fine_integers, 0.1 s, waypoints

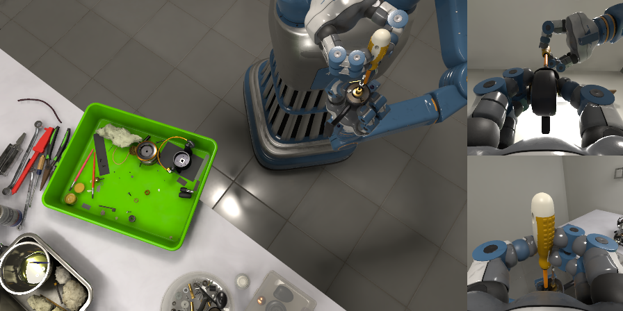R 428 -172 465, 93 36 -4, 33 -90 -29, 12, tips 0 -19 108, 15 16 107, -15 15 107. L 427 -149 320, 7 -19 98, -79 -61 -6, 22, tips 0 23 115, 16 -22 116, -14 -23 117. Camera 687 -402 901, -31 4 -95, 14 99 0
42845,-17230,46490,-19872,-711,-18017,1173,0,-1895,10814,1505,1582,10683,-1517,1495,10739,42719,-14859,32037,1838,-1691,22297,2249,0,2289,11520,1625,-2151,11640,-1409,-2288,11693

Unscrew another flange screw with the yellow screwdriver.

42855,-17228,46488,-19774,-784,-18073,0,0,-730,9836,1409,830,10340,-1641,945,10454,42638,-14906,32146,1851,-1594,20977,786,0,689,10619,708,-906,10969,-541,-1045,11082
